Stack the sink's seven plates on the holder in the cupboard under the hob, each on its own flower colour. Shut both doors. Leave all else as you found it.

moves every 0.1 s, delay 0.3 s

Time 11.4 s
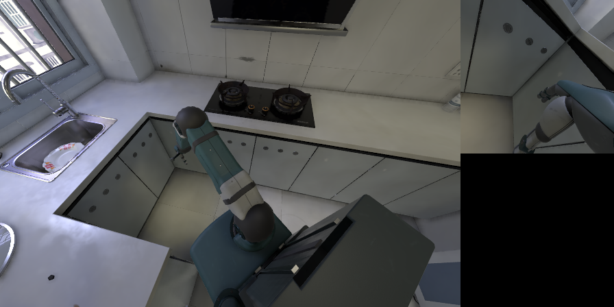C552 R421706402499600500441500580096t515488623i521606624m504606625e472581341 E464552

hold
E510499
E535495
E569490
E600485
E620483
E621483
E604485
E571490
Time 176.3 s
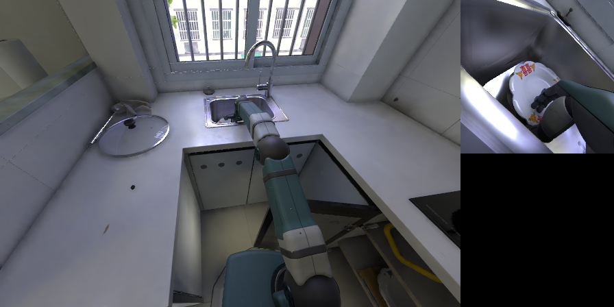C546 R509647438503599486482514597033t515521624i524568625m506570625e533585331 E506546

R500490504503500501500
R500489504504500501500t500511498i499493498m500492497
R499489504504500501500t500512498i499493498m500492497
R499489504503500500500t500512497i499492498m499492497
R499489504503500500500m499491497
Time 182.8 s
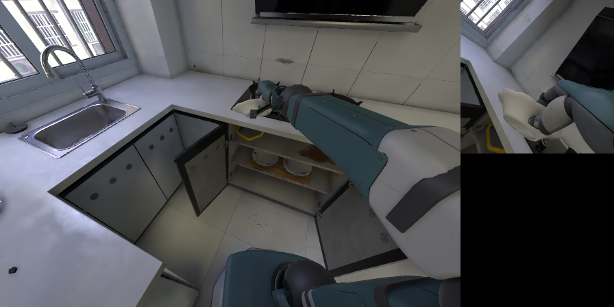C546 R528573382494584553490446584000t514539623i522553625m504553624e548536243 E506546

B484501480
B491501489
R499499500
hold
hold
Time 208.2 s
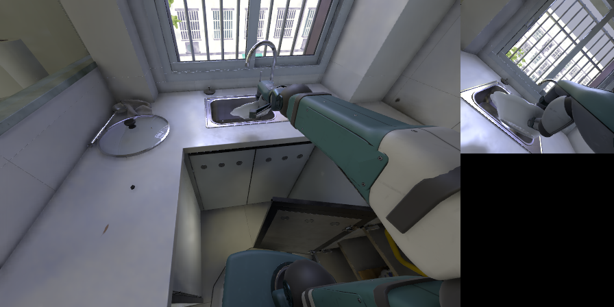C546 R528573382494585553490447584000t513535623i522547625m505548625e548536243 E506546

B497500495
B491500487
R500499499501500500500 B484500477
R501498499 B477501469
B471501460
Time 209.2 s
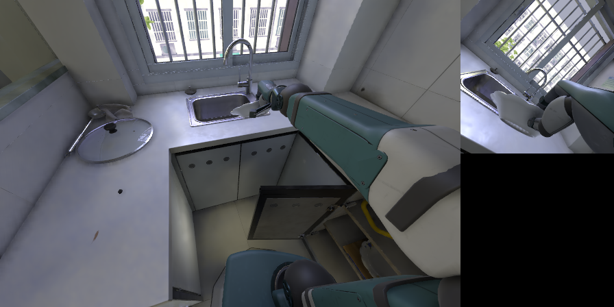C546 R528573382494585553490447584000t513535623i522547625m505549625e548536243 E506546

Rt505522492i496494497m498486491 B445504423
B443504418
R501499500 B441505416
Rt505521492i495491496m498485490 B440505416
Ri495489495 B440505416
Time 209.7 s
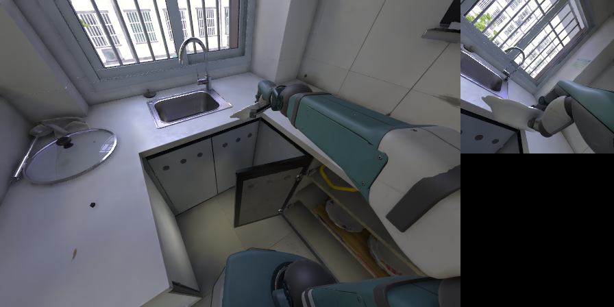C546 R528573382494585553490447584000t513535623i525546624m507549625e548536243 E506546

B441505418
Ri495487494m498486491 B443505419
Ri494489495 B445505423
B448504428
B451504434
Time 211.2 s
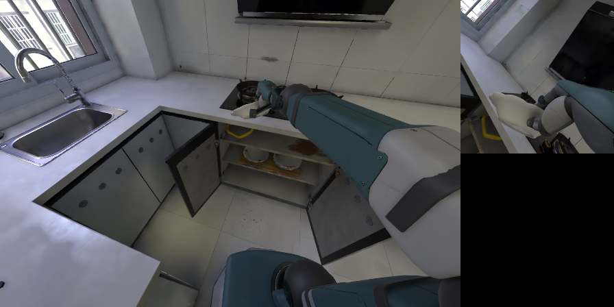C546 R528573382494585553490447584000t515535623i526547625m507548625e548536243 E506546

hold
hold
hold
hold
hold
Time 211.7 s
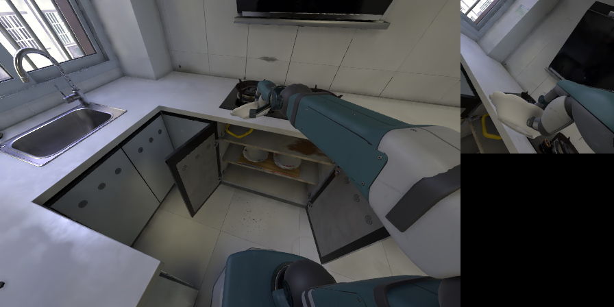C546 R528573382494585553490447584000t515535623i525547625m507548625e548536243 E506546

hold
R501522497 B500500500
R502545494
R503556493
R503555493
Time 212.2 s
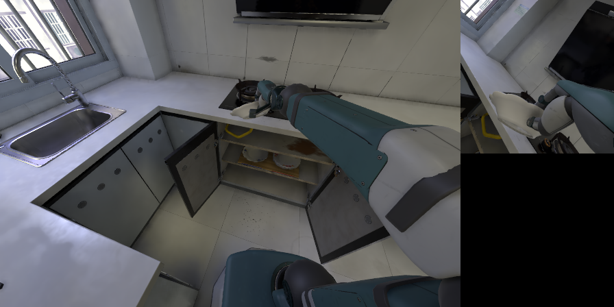C546 R528576381494585553490447584000t515535623i525547624m507548625e548536243 E506546

R503555493501500500500
R503556494501501500500
R505555495502501500500
R506555496503501500500
R508555497505502501500
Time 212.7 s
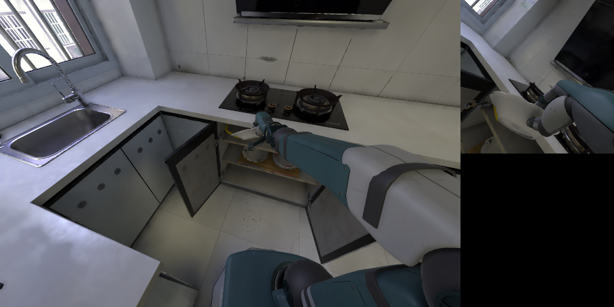C546 R529606378494584554491446584000t515534623i525547625m507548625e547535249 E506546

R509556499506502501500
R511555501507503500500t507522492i493487494
R512554502508503500500
R513554502510503501500
R514554503511503501500
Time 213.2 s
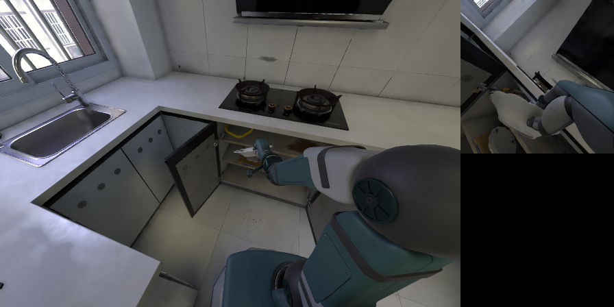C546 R534635377495580560494439579000t515534623i526547625m507548625e545537274 E506546

R515554505511503500500
R514553508511503500500
R514553512512503500500
R513552517512503500500
R512549523512503500500
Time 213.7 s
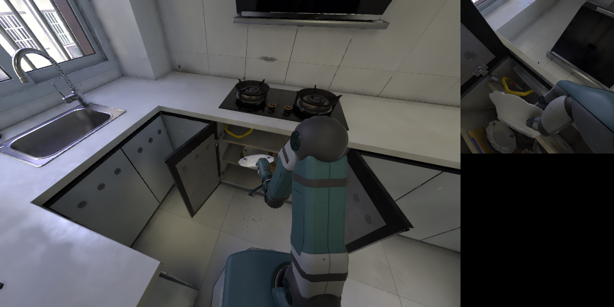C546 R541663380499568573498427568000t515534624i526546624m507548625e546560315 E506546

R510545529512502500500
R509541536512502500500
R508536541511501500500
R506530544510501500500
R505525545508501500500
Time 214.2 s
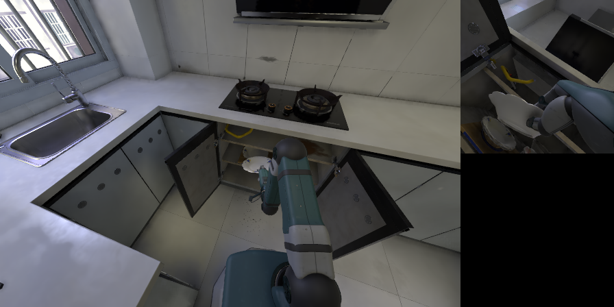C546 R546688394502551586501414551000t515534624i526546624m507548625e549597336 E506546

R505519544506501500500
R504513542505501500500
R502509541t508523491i493487494
R501507541502500500500
R501506542
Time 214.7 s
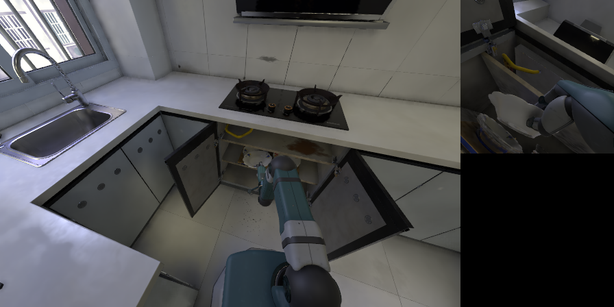C546 R549701417503540592502408540000t515534624i526546624m507548625e550619340 E506546

R501505541
R501504536
R501503530499500500500
R501504524496500500500
R500506519493500500500
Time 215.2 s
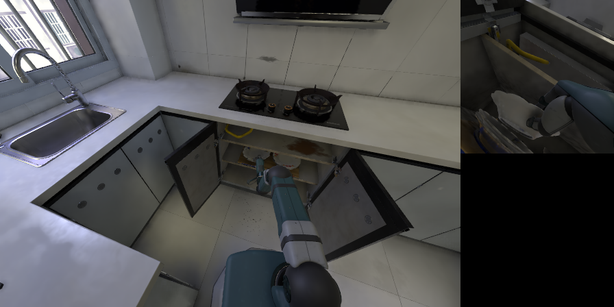C546 R550706437503538592502408538000t515534624i523547624m507547624e550633339 E506546

R500507513491500500500
R499507507491500500500
R500507503491500500500
R500508501492500500500
R500505500495500500500
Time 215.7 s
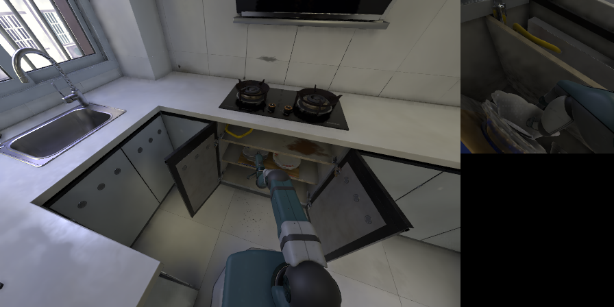C546 R550711445503549587502413549000t516534624i523547624m507547624e550635338 E506546

hold
Rt506523491i496488494m498489493
hold
Rt504518494i497491496m499492495
R500498500t502507498i499498499m500498498
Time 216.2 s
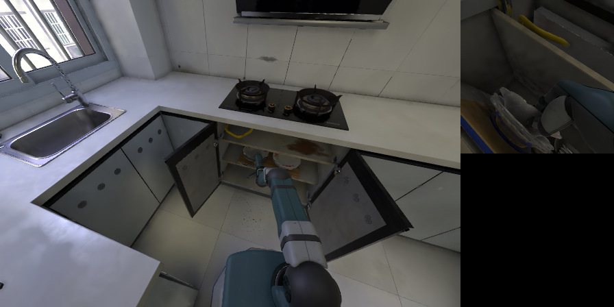C546 R550714446503556583502417556000t516534624i523546624m506546624e550633339 E506546

R500497499500500500500t500499500i500502501m501501500
R500496498t501498500i501504501m502504500
R500496496t501497499i501506501m501506500
R500497492t500494499i501516501m501515501
R500499487499500501500t499494499
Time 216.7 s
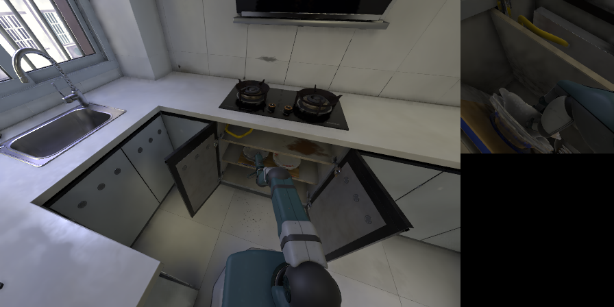C546 R550713445503556583502417556003t516530624i523547625m506547623e550632339 E506546

R500499485t499497501i500513501m500510502
R499499483i500506500
R499498483t499500501
R499494482t500502500
R499490474t500505500
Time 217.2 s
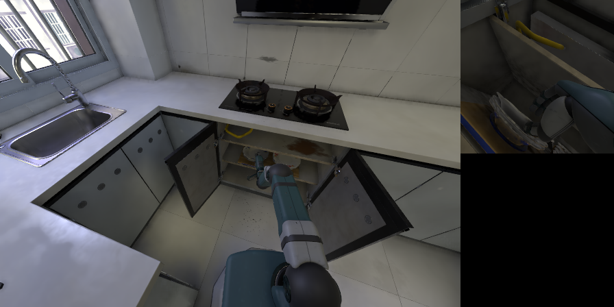C546 R550712439503557582503418557025t515523624i524563626m507563625e550626339 E506546

R499485466499500500500t500506500
R499481462
R500478461498500500500
R502473462498501500500
R503469463497501500500
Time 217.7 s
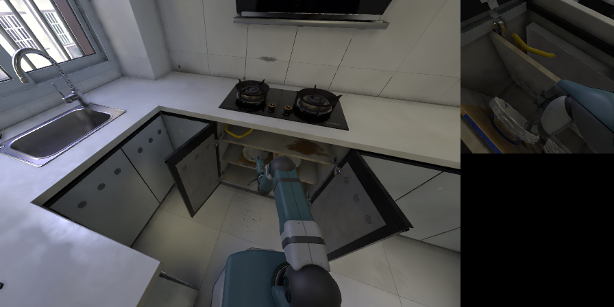C546 R550706424503558582503418558019t515529625i524563626m507563626e550614339 E506546

R505464464496501500500
R506460464496502500500
R507457465495502500500
R508456467495502500500
R510455469495503500500
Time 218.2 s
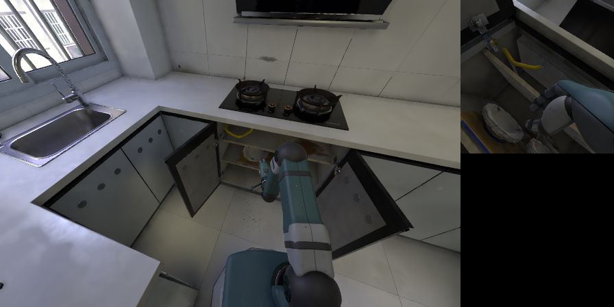C546 R551689404504562578504422562018t515530625i524563626m507563626e551590334 E506546

R513455471494503501500
R517454473494504501500
R522454476494505501500
R526455480493506501500
R530455483493507501500
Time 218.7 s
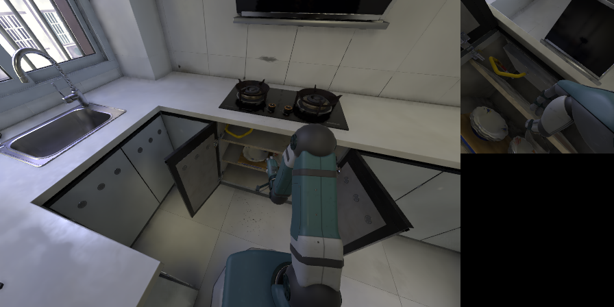C546 R557666388507570571508428569018t515530625i524563626m507563626e554562317 E506546

R532456485494508501500
R534458486494508501500
R537459488493509501500
R539460488493509501500
R540461488493510502500
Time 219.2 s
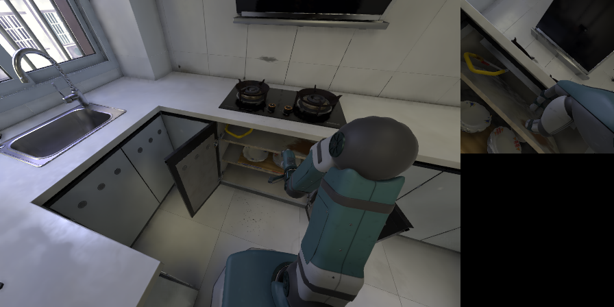C546 R572643378514577562519437575018t515530625i524563626m507563626e554541286 E506546

R541463486493510502500
R544467485493511502500
R546472483493511503500
R548476481492512504500
R550480479491512504500
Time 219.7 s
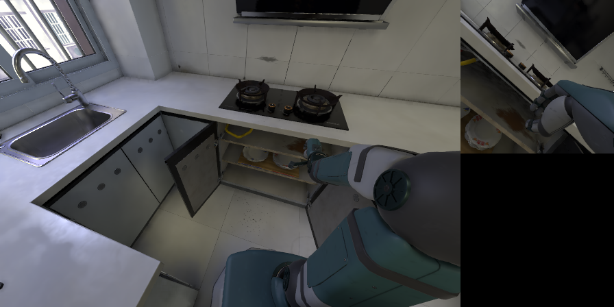C546 R593624371521585549534447578018t515530625i524563626m507563626e550535262 E506546

R551486478491512504500
R552492476491513505500
R552498473492513506500
R551502471492513506500
R550505470492513506500
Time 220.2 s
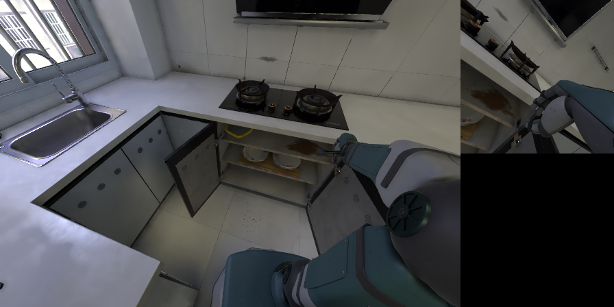C546 R618615360522593531554462575018t515530625i524563626m507563626e549535257 E506546

R549507468492512507500
R548508466492512507500
R547509464493512507500
R545509462493512508500
R543510459494512508500
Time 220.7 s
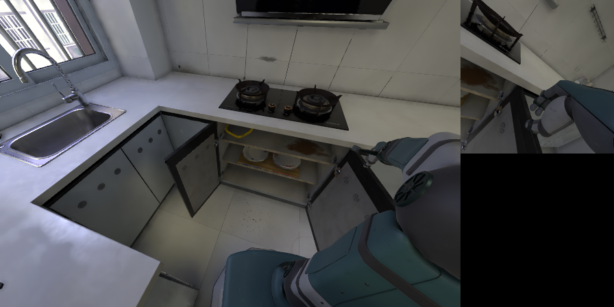C546 R641617344514598513574480565018t515530625i524563626m507563626e555536262 E506546

R541509457494512508500
R537509459495511508500
R524506473497507505500
R510503488
hold
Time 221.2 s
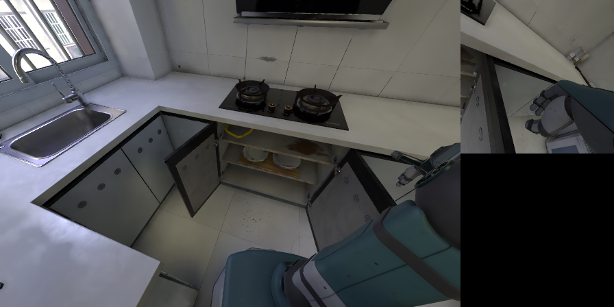C546 R661621324501600501587499549018t515530625i524563626m507563626e566538265 E506546

hold
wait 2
R501501500
R501501499500500500500
hold
R500500500
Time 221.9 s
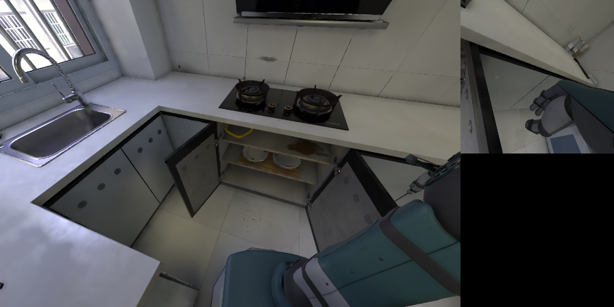C546 R664622321500600500589500547018t515530625i524563626m507563626e567538265 E506546

hold
hold
R499518500499500502500
R498536501497499505500
R493542502497498505500
R485535502498498504500
